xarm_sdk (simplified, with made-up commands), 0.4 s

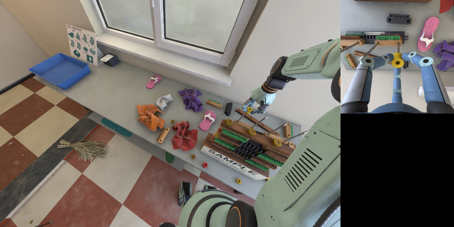R 464 -155 252, -2 -2 -100, 77 64 -3, 23, tips 0 -18 146, 17 10 146, -18 10 146. Base. Camera 42 219 774, 54 8 -84, 14 -99 0
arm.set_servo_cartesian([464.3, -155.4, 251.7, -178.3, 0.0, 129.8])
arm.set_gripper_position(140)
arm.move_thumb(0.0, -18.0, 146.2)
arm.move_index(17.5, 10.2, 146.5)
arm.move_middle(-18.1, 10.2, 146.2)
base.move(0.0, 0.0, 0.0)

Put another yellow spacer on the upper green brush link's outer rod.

arm.set_servo_cartesian([464.3, -154.0, 226.6, -172.2, 11.4, 130.4])
arm.set_gripper_position(51)
arm.move_thumb(0.0, -13.4, 144.2)
arm.move_index(11.1, 6.8, 143.5)
arm.move_middle(-12.0, 6.8, 144.3)
base.move(0.0, 0.1, 0.0)
